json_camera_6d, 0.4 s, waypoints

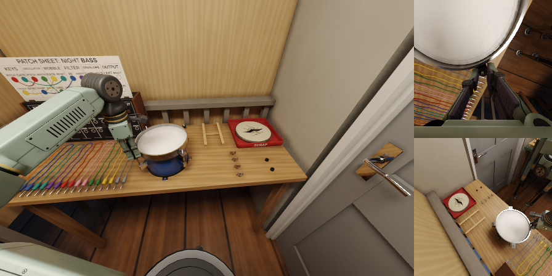R -283 54 529, -1 78 63, 46 56 -69, 17. Head -16 39. Camera 533, 0 -78 -63
{"arm": {"position": [-0.283, 0.054, 0.529], "rotation": [0.886, -0.288, 0.363, 0.463, 0.560, -0.687], "gripper": 0.017}, "head": [-0.280, 0.680]}

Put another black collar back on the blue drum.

{"arm": {"position": [-0.283, 0.057, 0.531], "rotation": [0.884, -0.291, 0.366, 0.467, 0.559, -0.685], "gripper": 0.015}, "head": [-0.279, 0.680]}
